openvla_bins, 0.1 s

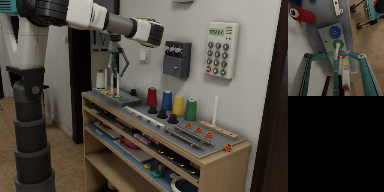R -148 -118 1510, 1 89 46, -99 -7 14, 21, tips 0 -17 199, 15 9 199, -14 8 199. Base. Camera 477, 3 -96 -28

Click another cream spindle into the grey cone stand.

139 123 115 127 130 128 41 128 128 128 128 128 128 128 128 128 128 128 128
